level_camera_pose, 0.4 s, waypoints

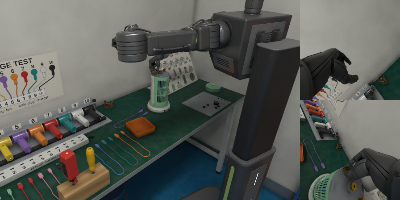R 37 522 1318, 1 100 -1, -95 1 31, 3, tips 10 28 105, 15 49 106, 6 38 63, -9 34 57, -18 34 50. L -144 352 1156, -24 91 34, 52 42 -75, 23, tips 13 -15 104, 13 -64 105, 6 -37 62, -8 -33 55, -18 -33 50. Base. Camera 1582, 1 48 88, 100 -2 0
R509631579501600499405501531003t500500500i500500500m500500500r500500500l500500500 L464588539476591534552542425023t500500500i500500500m500500500r500500500l500500500 B500500500

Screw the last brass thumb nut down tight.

R509630579500600500405500531010t504494500i497504500m500499499r500500499 L464588539476591534551542425023l500500499
